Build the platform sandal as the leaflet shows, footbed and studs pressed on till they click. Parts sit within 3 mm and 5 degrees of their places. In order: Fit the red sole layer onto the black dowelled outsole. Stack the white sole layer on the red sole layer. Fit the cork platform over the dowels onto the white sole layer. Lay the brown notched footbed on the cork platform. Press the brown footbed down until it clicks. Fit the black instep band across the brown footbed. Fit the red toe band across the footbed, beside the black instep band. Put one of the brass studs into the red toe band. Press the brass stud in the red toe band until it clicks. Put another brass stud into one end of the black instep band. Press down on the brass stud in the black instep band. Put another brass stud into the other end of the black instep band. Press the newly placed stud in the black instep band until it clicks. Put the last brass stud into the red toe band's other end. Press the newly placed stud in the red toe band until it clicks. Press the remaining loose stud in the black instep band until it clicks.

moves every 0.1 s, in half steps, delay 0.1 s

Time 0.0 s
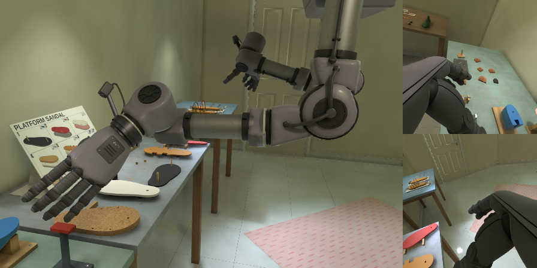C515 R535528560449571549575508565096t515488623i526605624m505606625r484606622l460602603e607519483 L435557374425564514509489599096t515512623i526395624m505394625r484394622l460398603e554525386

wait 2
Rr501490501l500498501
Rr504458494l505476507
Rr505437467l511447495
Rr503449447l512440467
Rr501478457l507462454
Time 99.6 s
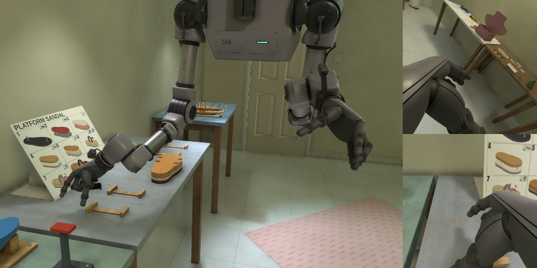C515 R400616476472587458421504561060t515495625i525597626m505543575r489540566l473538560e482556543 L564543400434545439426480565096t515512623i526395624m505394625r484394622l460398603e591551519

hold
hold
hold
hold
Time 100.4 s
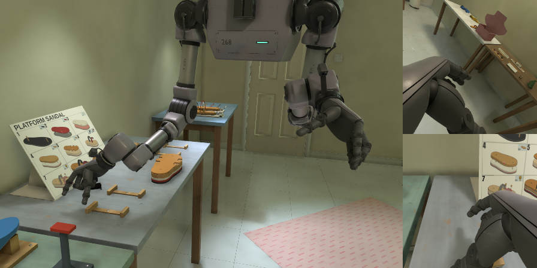C515 R400615480472587460423504563060t515495625i525597626m505543575r489540566l473538560e483556545 L564544401434545440426480565096t515512623i526395624m505394625r484394622l460398603e591551519

R504494586506524492500
R504492596508528494500
R502492598508528494500
R501492599508528491500
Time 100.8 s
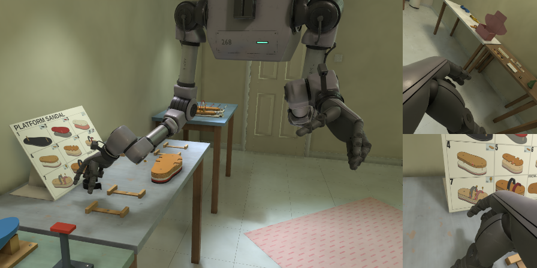C515 R401614498470590469435504576060t515495625i525597626m505543575r489540566l473538560e483555555 L564544401434545440426480565096t515512623i526395624m505394625r484394622l460398603e591551519

R503492601508528491500
R503492603509528492500
R503494601509528492500
R500496591509526492500
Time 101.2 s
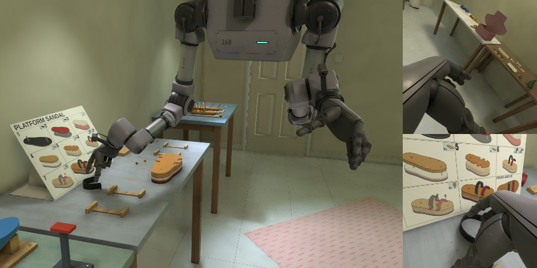C515 R402613520470593480452504588060t515495625i525597626m505543575r489540566l473538560e480552568 L564544401434545440427480565096t515512623i526395624m505394625r484394622l460398603e591551519

R498504578506524492500
R495518550504516495500
R492528522
R494522501
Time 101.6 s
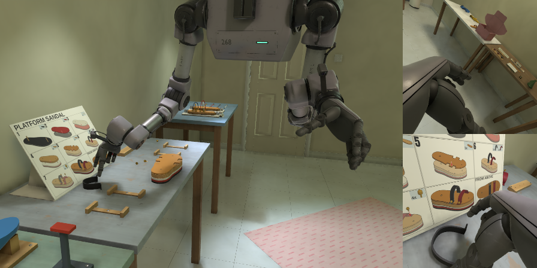C515 R401614534472595487465502593060t515495625i525597626m505543575r489540566l473538560e475548577 L564544401434545440426480565096t515512623i526395624m505394625r484394622l460398603e591551519

hold
hold
hold
hold
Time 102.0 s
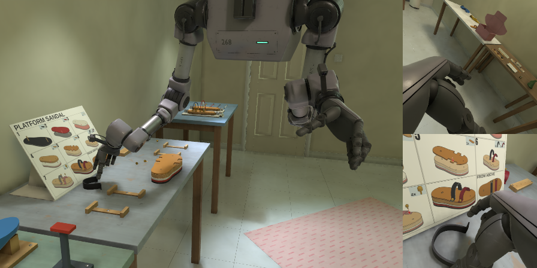C515 R400617534472595487465502594060t515495625i525597626m505543575r489540566l473538560e475549576 L564544401434545440426480565096t515512623i526395624m505394625r484394622l460398603e591551519

R494516498
R491532495
R488540493501502498500
R488540493
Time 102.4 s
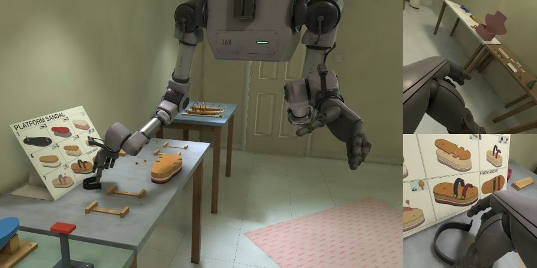C515 R399620534472595487465502594060t515495625i525597626m505543575r489540566l473538560e475549574 L564544401434545440426480565096t515512623i526395624m505394625r484394622l460398603e591551519

R488536495
R494528498
R497516497
hold
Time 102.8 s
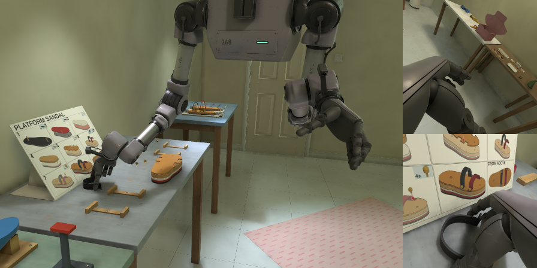C515 R397628533472595488466502594060t515495625i525597626m505543575r489540566l473538560e473551568 L564544401434545440426480565096t515512623i526395624m505394625r484394622l460398603e591551519

hold
Rt500501500i500499500
Rt500504500i500495500
hold
Rt500504500i500496500
Rt500504500i500496500
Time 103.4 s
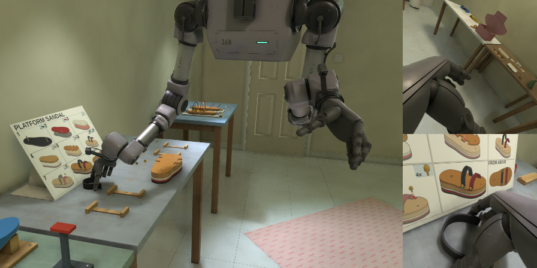C515 R397628533472595488466502594057t515497625i525594626m505543575r489540566l473538560e473551567 L564544401434545440426480565096t515512623i526395624m505394625r484394622l460398603e591551519

Rt500504500i500496500
Rt500505500i500496500
Rt499505500i499496500
Rt499505500i499496500
Rt499505500i499496500
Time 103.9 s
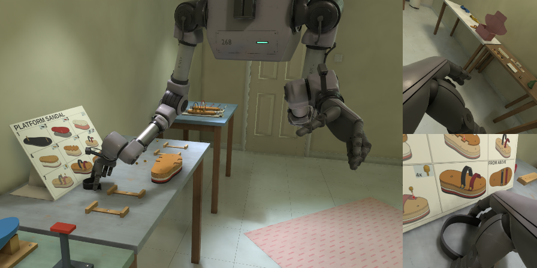C515 R397628533472595488466502594048t516502624i524587626m505543575r489540566l473538560e473551567 L564544401434545440426480565096t515512623i526395624m505394625r484394622l460398603e591551519

Rt500504500i500497500m500500499
Rt500511501i499491500m500500497r500500498l500500498
Rt501517500i499485499r500500497
Rt501519500i499483499m500500497r500500497l500500497
R500500503t501520499m500500497r500500497
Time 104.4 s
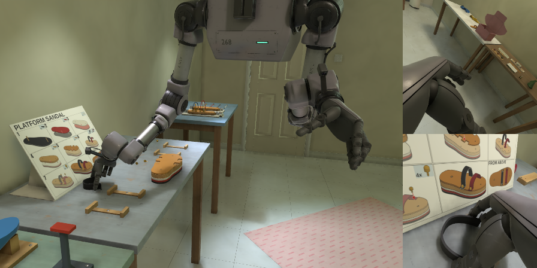C515 R397628533472595488466502594046t515503624i524585626m505544572r489540565l473538558e473551567 L564544401434545440426480565096t515512623i526395624m505394625r484394622l460398603e591551519

R500496503502500501500i499483498m500500497r500500497l500500498
R500492503m500500497r500500497l500500498
R504486501m500500497r500500497l500500498
R507484504
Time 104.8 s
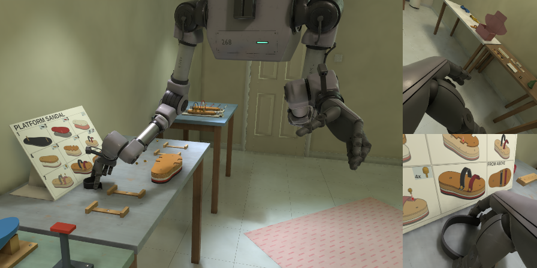C515 R397627533472595488466502594045t514504624i524585626m505544569r489540561l473538556e473551568 L564544401434545440426480565096t515512623i526395624m505394625r484394622l460398603e591551519

R506488505t503519499m500500497r500501497l500501498
hold
Rm500500497r500501498l500501498
hold
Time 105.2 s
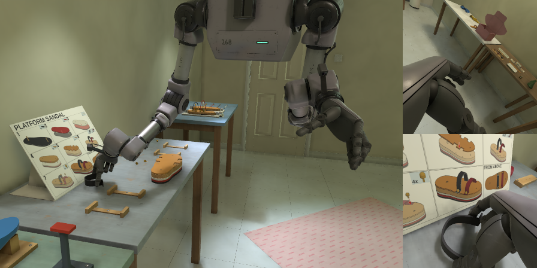C515 R398625534472595488466501594045t514505624i524585626m505544565r488541558l473539553e474551570 L564544401434545440426480565096t515512623i526395624m505394625r484394622l460398603e591551519

R500500500500498500500m500501498r500501499l500501498
R503500503500492500500
R505500507500486500500
R507502511500478500500
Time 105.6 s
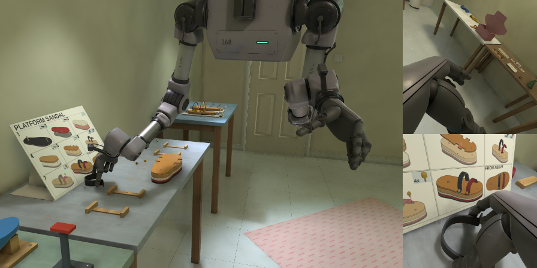C515 R398625534472595488464501593045t514505624i524585626m505544563r488542556l472540551e474550571 L564544401434545440426480565096t515512623i526395624m505394625r484394622l460398603e591551519

R507502514497474500500t504518499r500501499
R510500516497472500500
R510500516500470500500
R510502513500468500500
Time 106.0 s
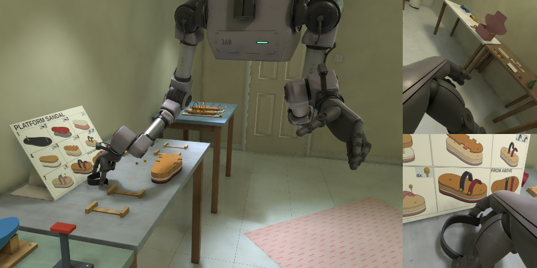C515 R401625537475595482445502584046t516504624i524585626m505545563r488543555l472540551e477548579 L564544401434545440426480565096t515512623i526395624m505394625r484394622l460398603e591551519

R510502513499470502500
R509500515497470500500
R509500515498470499500
R509500515498470499500
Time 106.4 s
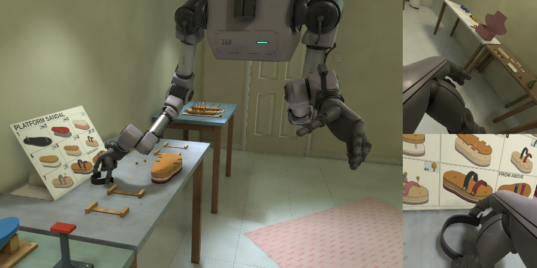C515 R402625539479595477430502572046t516504624i524585626m505545563r488543555l472540551e479544587 L564544401434545440426480565096t515512623i526395624m505394625r484394622l460398603e591551519

R510500513499470502500
R510502513499470502500
R509502515498470499500
R509500515498470499500
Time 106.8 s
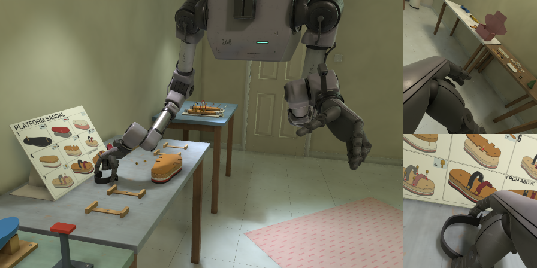C515 R405626542486595472415503552046t516504624i524585626m505545563r488543555l472540551e479539595 L564544401434545440426480565096t515512623i526395624m505394625r484394622l460398603e591551519

R507502514500472500500
R505512509500480500500
R503518505498488499500t501514500i499487499
R503514503t500505500i499495500
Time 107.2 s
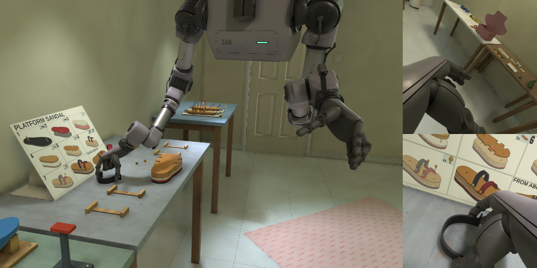C515 R406627544491595470407503536046t516504624i524585626m505545563r488543555l472540551e478534600 L564544401434545440426480565096t515512623i526395624m505394625r484394622l460398603e591551519

R502504501500498500500t500499500i500501500
R500502500
Ri500501500
Rt501500500i500501500
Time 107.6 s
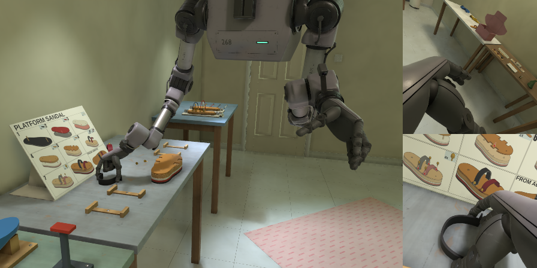C515 R407628544492595469406503534048t515502624i524586626m505545563r488543555l472540551e478535600 L564544401434545440426480565096t515512623i526395624m505394625r484394622l460398603e591551519

Rt500498500i500504500
Rt500493500i501510500m500499503r500499503l500499502
Rt499490500i501515500m500499507r500497506l500499504
Rt499494500i501514499m500498507r500498508l501498505
Rt500499500i501506499m500500506r500498506l500499505
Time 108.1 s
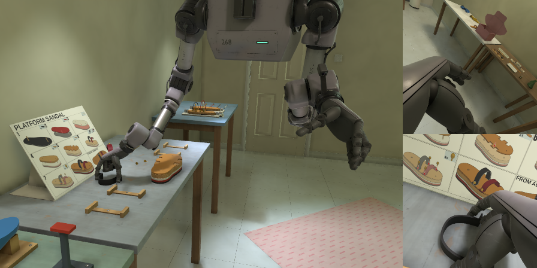C515 R407628544492595469406503535060t515495624i525596626m505544566r488542558l473539553e478535600 L564544401434545440426480565096t515512623i526395624m505394625r484394622l460398603e591551519

Ri500498500m500500505r500500504l500499504
R500500500502500501500i500496500r500500503l500500503
R500498500514500499500
R500496497528498494500i500499500
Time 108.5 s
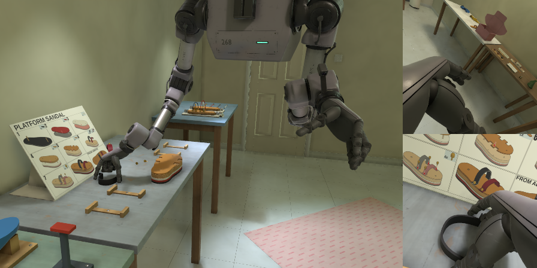C515 R407628544492595470406503535062t515494624i525600625m505543573r489540565l473537559e478535600 L564544401434545440426480565096t515512623i526395624m505394625r484394622l460398603e591551519

R499496492535498492500m500500501
R499498492536500491500
R501498493536500491500
R499498492538500492500
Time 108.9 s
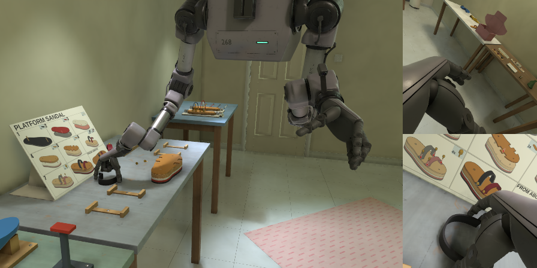C515 R407628544497600492406500534062t515494624i525599625m505543574r489540566l473538559e478539594 L564544401434545439426480565096t515512623i526395624m505394625r484394622l460398603e591551519

R498500493538500492500
R498500493538500492500
R498500493539500491500
R499500492538500492500
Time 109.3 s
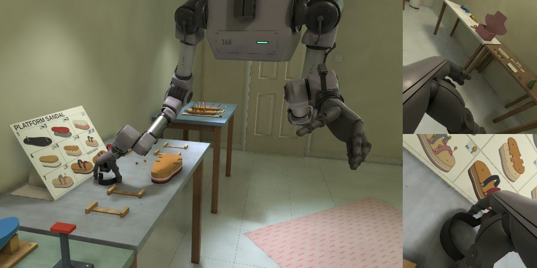C515 R407628544503598519406496534062t515494624i525599625m505543574r489540566l473538559e478546583 L564544401435545439426480565096t515512623i526395624m505394625r484394622l460398603e591551519

R498500490538500492500
R499502492539500491500
R498504493539500491500
R498504493538500492500
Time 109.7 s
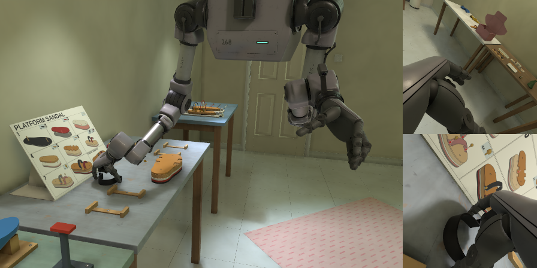C515 R407627544510589545406494532062t515494624i525599625m505543574r489540566l473538559e476551569 L564544401435545439426480565096t515512623i526395624m505394625r484394622l460398603e591551519

R499502494536500491500
R499504494538498492500
R498504493538498492500
R498504493535500492500
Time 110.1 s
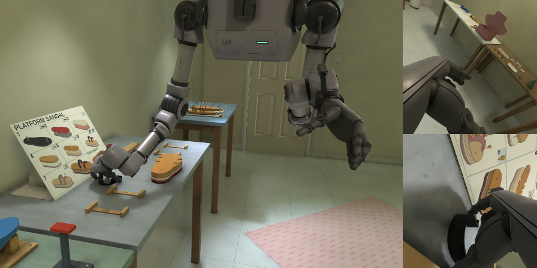C515 R406627543515573567405492530062t515494624i525599625m505543574r489540566l473538559e474554554 L564544401435545439426480565096t515512623i526395624m505394625r484394622l460398603e591551519

R498502496521500497500
hold
hold
R502502501500500500500
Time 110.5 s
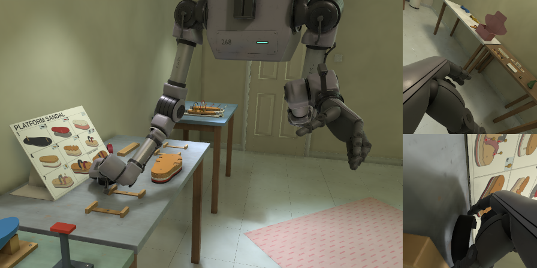C515 R406627543517560578405490529062t515494624i525599625m505543574r489540566l473538559e471554544 L564544401434545439426480565096t515512623i526395624m505394625r484394622l460398603e591551519

hold
hold
R500500500
hold
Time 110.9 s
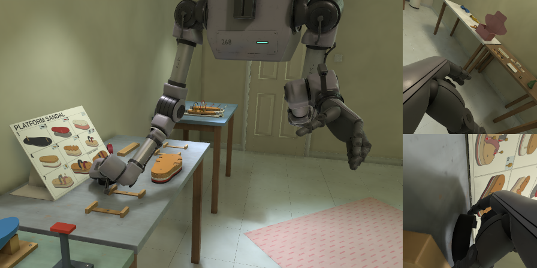C515 R406627543517560578405490529062t515494624i525599625m505543574r489540566l473538559e471554544 L564544401434545440426480565096t515512623i526395624m505394625r484394622l460398603e591551519

R500500500500502500500
R500500500500504500500
R500500500500504500500t500504500i499495500
Rt500506500i499494500
Rt500506500i499494500
